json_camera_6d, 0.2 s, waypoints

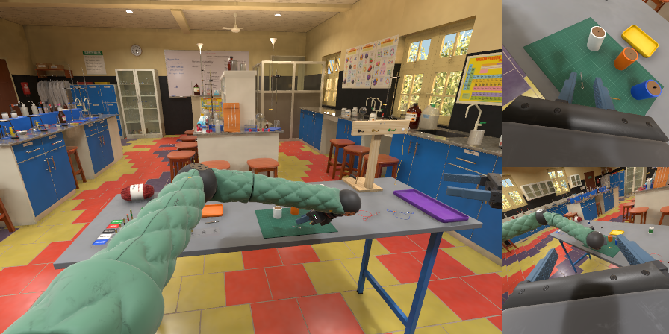R 512 43 612, -82 -9 56, 57 -24 79, 110. L 203 208 949, -58 42 70, 67 -24 70, 32. Camera 541, -1 -95 -31
{"right": {"position": [0.512, 0.043, 0.612], "rotation": [-0.063, -0.966, -0.252, 0.568, -0.242, 0.786], "gripper": 0.110}, "left": {"position": [0.203, 0.208, 0.949], "rotation": [-0.463, -0.874, 0.146, 0.672, -0.239, 0.701], "gripper": 0.032}}

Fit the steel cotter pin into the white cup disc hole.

{"right": {"position": [0.512, 0.043, 0.612], "rotation": [-0.062, -0.966, -0.251, 0.567, -0.241, 0.787], "gripper": 0.110}, "left": {"position": [0.203, 0.210, 0.951], "rotation": [-0.463, -0.874, 0.146, 0.672, -0.239, 0.701], "gripper": 0.015}}
